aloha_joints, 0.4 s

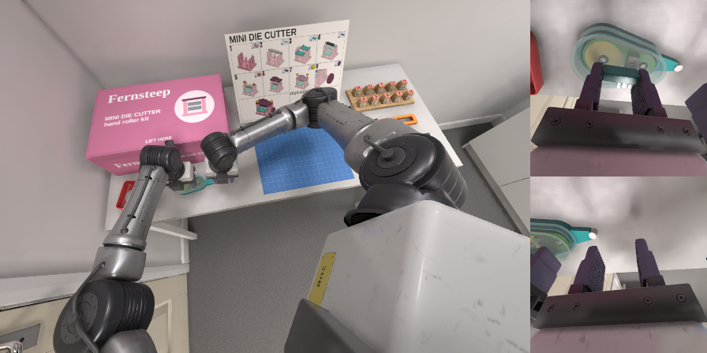R joints 36 49 -55 121 54 -91 117, 417 -223 57, 10 7 -99, -84 -53 -12, 42. L joints 70 -10 -92 57 72 -80 11, 524 -153 51, 1 -1 -100, -85 -53 0, 39. Torso joints 432. Base. Camera 184 -52 676, 16 -35 -92, -91 -42 0
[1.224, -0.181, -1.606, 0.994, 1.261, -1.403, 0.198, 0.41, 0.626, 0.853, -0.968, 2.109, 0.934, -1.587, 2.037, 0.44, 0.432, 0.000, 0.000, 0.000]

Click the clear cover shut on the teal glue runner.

[1.200, -0.177, -1.619, 0.994, 1.243, -1.384, 0.203, 0.00, 0.638, 0.777, -0.989, 1.965, 0.898, -1.545, 1.974, 0.44, 0.431, 0.000, 0.000, 0.000]
